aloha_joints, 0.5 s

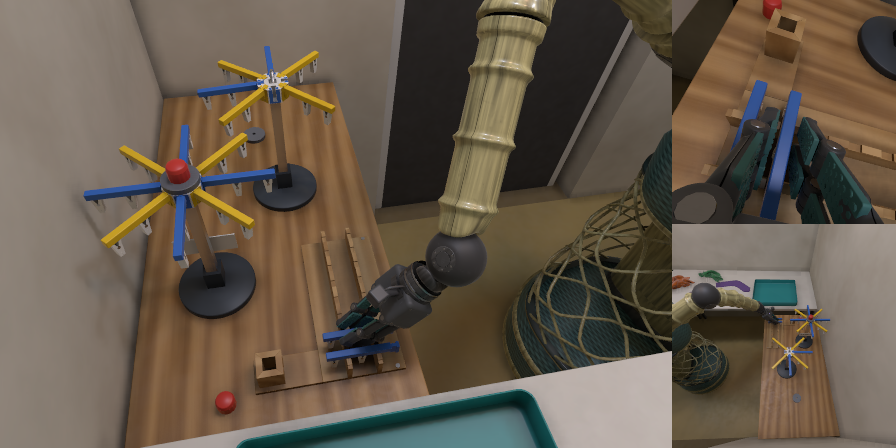R joints 123 3 30 96 74 39 114, 887 -17 778, 61 -13 -78, -21 -98 0, 21. Torso joints 504. Base. Camera 1056 314 1497, -24 -60 -76, -93 37 0
[2.150, 0.053, 0.529, 1.683, 1.289, 0.681, 1.981, 0.19, 0.504, 0.000, 0.000, 0.000]

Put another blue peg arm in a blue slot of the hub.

[2.150, 0.055, 0.530, 1.681, 1.297, 0.680, 1.972, 0.00, 0.504, 0.000, 0.000, 0.000]
